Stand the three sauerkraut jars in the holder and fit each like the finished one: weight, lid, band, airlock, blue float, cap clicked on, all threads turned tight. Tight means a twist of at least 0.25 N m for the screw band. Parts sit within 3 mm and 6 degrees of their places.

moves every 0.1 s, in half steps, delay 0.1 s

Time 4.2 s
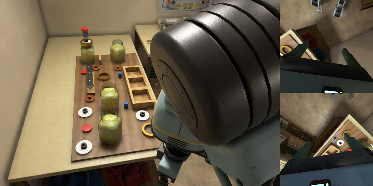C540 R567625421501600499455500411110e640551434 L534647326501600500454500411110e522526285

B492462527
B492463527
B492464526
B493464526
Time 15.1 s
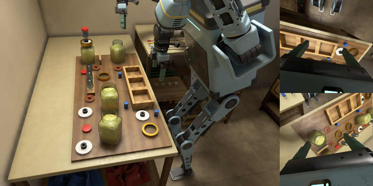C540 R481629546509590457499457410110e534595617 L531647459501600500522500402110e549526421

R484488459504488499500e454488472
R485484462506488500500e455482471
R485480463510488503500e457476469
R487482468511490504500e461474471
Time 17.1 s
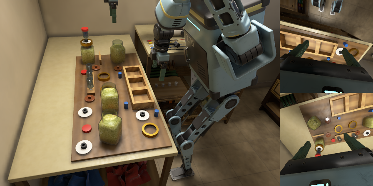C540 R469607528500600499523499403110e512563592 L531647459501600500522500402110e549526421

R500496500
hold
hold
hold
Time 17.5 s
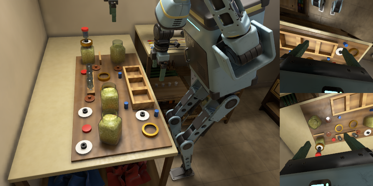C540 R469607528500600499523500403110e512562592 L531647459501600500522500402110e549526421

hold
L495496503500502500500
L486490510500506500500
L478480516502508501500e488510471
L469470519502510501500e483516455
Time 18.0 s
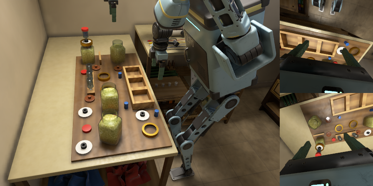C540 R469607528500600499523499403110e512562592 L528644461500600501518501402110e547527418

L456460517501512503500e482522446
L446452512503510503500e483530438
L436442502503508503500e484534432
L430434490501506504500e484540427
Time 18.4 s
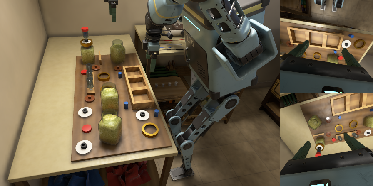C540 R469607528500600499523499403110e512562592 L517633463499600503510503401110e544533404

L427430472501502504500e488542427
L426430451499498504500e493546426
L433434434497494501500e496550429
L441440422498490499500e501550431
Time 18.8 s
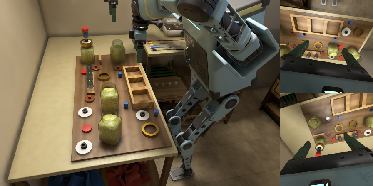C540 R469607528500600499523499403110e512562592 L499616451496600502512503401110e542543388

L451450417499488497500e507542441
L463460419497488497500e507536454
L475468427497490497500e506532462
R499500502 L485480443497492495500e504524474
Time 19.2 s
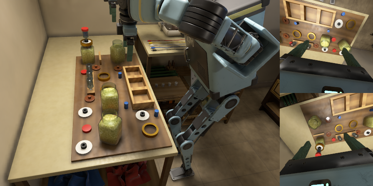C540 R469607528500600499523499403110e512562592 L491608434499600501521501402110e543552376

L491490463e502514486
L497494484e502506492
L499498496500498500500
hold
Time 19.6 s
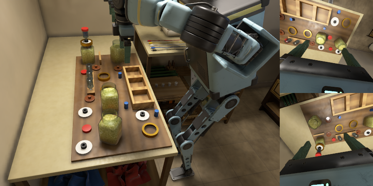C540 R468606528500600499523499403110e512562592 L491606431500600500522500402110e544554374

hold
L499500502
R500508500e490520497 L499508502e490520497
R498524499503500499500e479558500 L499524502501500498500e478558489
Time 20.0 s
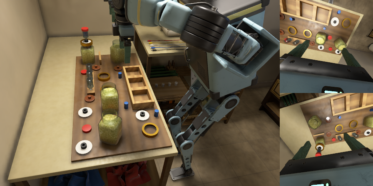C540 R469607528500600499523499403110e511564592 L491607431500600500522500403110e543556374

R498544499503502497500e471590499 L498542499e470590484
R498552499e470604501 L498552499499500497500e467604485
R500548500e477594501 L500548500e472596489
R501542503e481580500 L500542500e480580491
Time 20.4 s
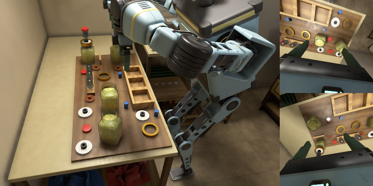C540 R468618528501600500522500402110e505584592 L490618431502600500522500403110e537577371

R502542501e482578496 L502542501e481576494
R500532500e487564496 L500532500e486566498
R500532500e489558496 L500532500e488558498
R502536501e487564496 L502536501499500502500e485564499
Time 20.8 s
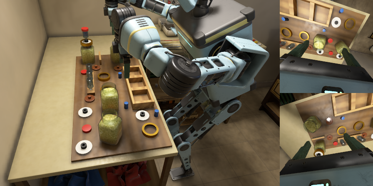C540 R468627528501600500522500402110e502600592 L490627431502600500522500403110e533592370

R502536501e487564494 L502536501e485570501
R500528500499500502500e490548497 L500528500e484564503
R501516498e494530498 L500516500e485554506
L502504501499500502500e489532507
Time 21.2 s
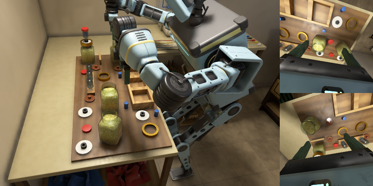C540 R469633528500600500522500402110e500611591 L491633431500600500523500403110e530606370

hold
hold
hold
hold
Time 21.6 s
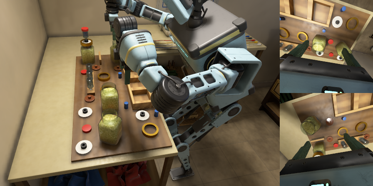C540 R469632528500600500522500402110e500611591 L491632431500600500523500403110e529607371

L494508479501502498496e511494487
L488516454501502498489e528484467
Re500498500 L481522431e539478458
L475526414500500500493e548470455
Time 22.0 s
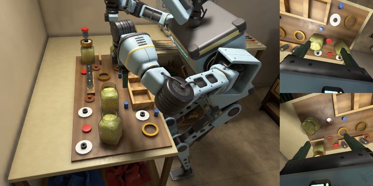C540 R469632528500600500522500402110e500611591 L487636419501600500522500402093e535604365

L472530405e550476455
L473530403500500500493e539496464
L472530407e533512469
L475530414500502500500
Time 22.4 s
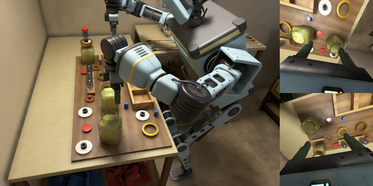C540 R469633528500600500522500402110e500611591 L481643398501600500521500402085e543603357

L480520432
L486516451
R499500502 L492514474
L498514493
